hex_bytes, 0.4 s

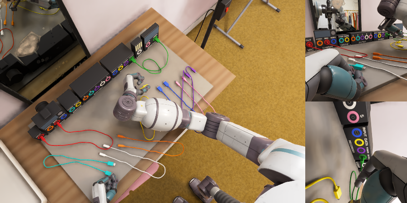R -42 1027 438, 65 65 40, -50 -3 86, 19, tips 21 30 153, 22 86 155, 9 54 93. L -187 1101 -30, 31 81 50, 54 28 -80, 0, tips 48 -78 127, 30 -52 80, 8 -50 80. Base. Camera 1095, 0 95 31, 100 0 0

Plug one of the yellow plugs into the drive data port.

8927D98428CE7E68A6E2F80681E8008037E48007F47FF7FE800800800800800800FFF800800800800800800800800800800800800
